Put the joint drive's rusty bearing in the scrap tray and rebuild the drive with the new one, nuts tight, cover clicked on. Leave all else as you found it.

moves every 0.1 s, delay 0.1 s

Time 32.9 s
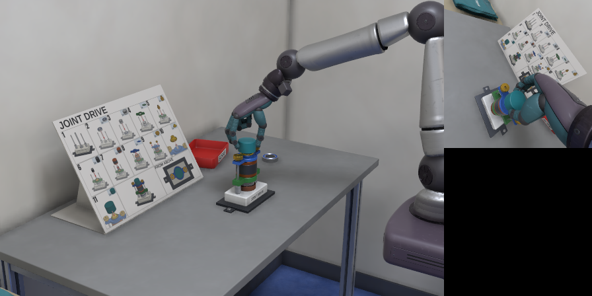C520 R516644654500600500400500496039t515520624i525573625m506574625r490541558l479540553e620561628

R524483505r499501498l500501498
R539492508
R554503512
R563512514r500502499
R566522515
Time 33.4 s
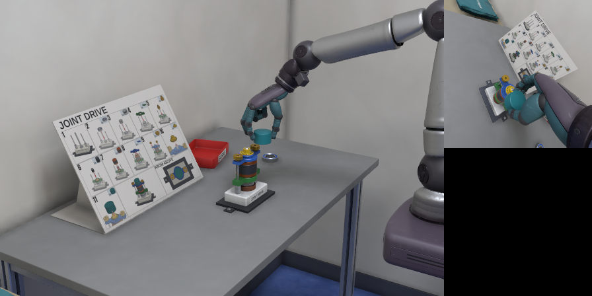C520 R529640656500600500400500496039t515520624i525573625m506574625r490542556l478542551e627559619

R564531514
R556542512
R547550510
R535556508
R525557505
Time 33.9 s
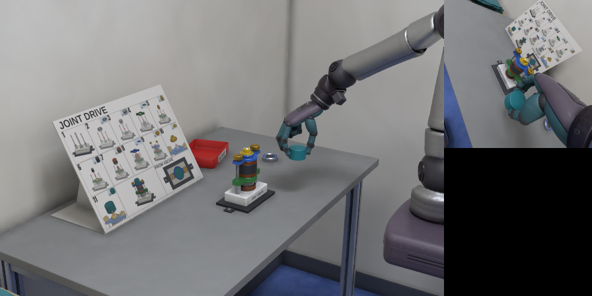C520 R552655661500600500400500496039t515520624i525573625m506574625r490543556l478542551e631557610

R516553503
R509547501
R505538500
R502531500
R501521500
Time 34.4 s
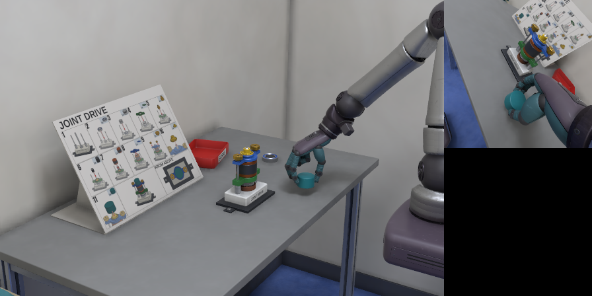C520 R558675663500600500400500496039t515520624i525573625m506574625r490543556l478542551e632560626

R501514499
R501507499
hold
hold
hold
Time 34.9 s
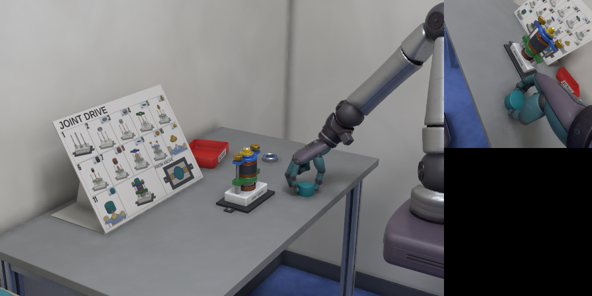C520 R558680662500600500400500496039t515520624i525573625m506574625r490543556l478542551e632562633

Rt503532490i497483496m500484495
R500499500t501511498i499494499m500494499
Rt500499500i500501500m500501500
R500498500t500497500i500503500m500503500
R501494500t500496500i500505500m500505500
R501488500t500487499i500513499m500513499r500498504l500499504
R501477500t500490500i499510500m500511500l500499503
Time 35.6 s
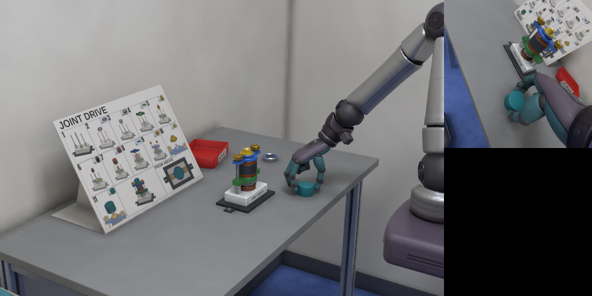C520 R558679663500600500400500496048t515515625i525578626m506579626r490543556l478542551e632562632

R500465499t500495500i499505500m500505500r500498507l501498506
R496452498m500499500r500500504l500499503
R492444497r500500502l500500503
R483440496t500501500r500500502l500500502
R474442493r500500502
